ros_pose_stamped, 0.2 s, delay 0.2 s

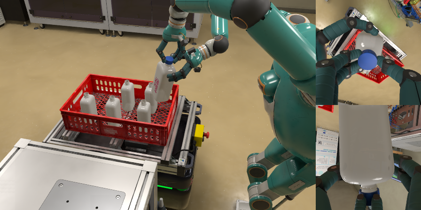R 555 20 1025, 82 42 -38, -51 85 -15, 75, tips 0 -48 145, 12 44 147, -12 44 146. L 549 26 1081, 17 -7 -98, 80 60 9, 24, tips 0 21 145, 12 -19 146, -12 -20 146. Camera 380 974 1589, 17 -77 -61, -98 -22 0
right_pose: {position: {x: 0.5552, y: 0.0195, z: 1.0254}, orientation: {x: -0.261, y: 0.788, z: 0.087, w: 0.551}}
right_gripper: {position: 0.0755}
right_thumb: {thumb_x: 0.0000, thumb_y: -0.0484, thumb_z: 0.1451}
right_index: {index_x: 0.0115, index_y: 0.0439, index_z: 0.1465}
right_middle: {middle_x: -0.0115, middle_y: 0.0445, middle_z: 0.1465}
left_pose: {position: {x: 0.5492, y: 0.0264, z: 1.0810}, orientation: {x: 0.449, y: 0.889, z: 0.005, w: 0.091}}
left_gripper: {position: 0.0236}
left_thumb: {thumb_x: 0.0000, thumb_y: 0.0211, thumb_z: 0.1446}
left_index: {index_x: 0.0115, index_y: -0.0193, index_z: 0.1456}
left_middle: {middle_x: -0.0115, middle_y: -0.0200, middle_z: 0.1459}

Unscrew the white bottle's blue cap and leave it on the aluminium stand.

right_pose: {position: {x: 0.5556, y: 0.0200, z: 1.0263}, orientation: {x: -0.261, y: 0.788, z: 0.087, w: 0.551}}
right_gripper: {position: 0.0610}
right_thumb: {thumb_x: 0.0000, thumb_y: -0.0119, thumb_z: 0.1377}
right_index: {index_x: 0.0115, index_y: 0.0119, index_z: 0.1405}
right_middle: {middle_x: -0.0115, middle_y: 0.0124, middle_z: 0.1405}
left_pose: {position: {x: 0.5492, y: 0.0267, z: 1.0806}, orientation: {x: 0.052, y: 0.995, z: -0.030, w: 0.085}}
left_gripper: {position: 0.0089}
left_thumb: {thumb_x: 0.0000, thumb_y: -0.0093, thumb_z: 0.1302}
left_index: {index_x: 0.0115, index_y: 0.0042, index_z: 0.1358}
left_middle: {middle_x: -0.0115, middle_y: 0.0058, middle_z: 0.1348}
